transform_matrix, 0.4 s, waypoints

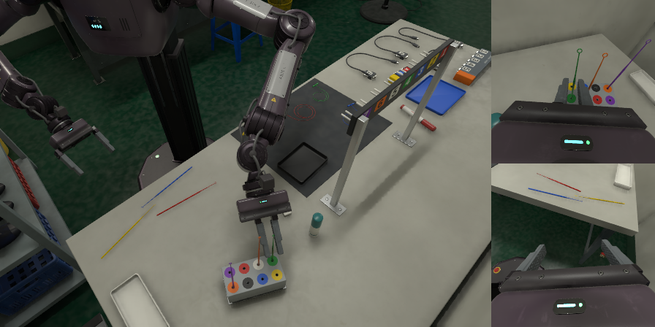R 398 -54 53, 38 70 -61, 92 -34 19, 110. L 639 507 123, 80 32 -51, 37 -93 0, 17. Camera 900 518 772, -60 -13 -79, -15 99 -5
right matrix: 0.073 0.923 0.377 0.398 0.633 -0.335 0.698 -0.054 0.771 0.188 -0.609 0.053; gripper: 0.110
left matrix: 0.475 0.372 0.798 0.639 0.191 -0.928 0.319 0.507 0.859 0.000 -0.512 0.123; gripper: 0.017

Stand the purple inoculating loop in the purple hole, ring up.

right matrix: 0.072 0.923 0.378 0.398 0.632 -0.335 0.698 -0.054 0.771 0.189 -0.608 0.053
left matrix: 0.476 0.372 0.797 0.616 0.190 -0.928 0.319 0.488 0.859 0.000 -0.512 0.140
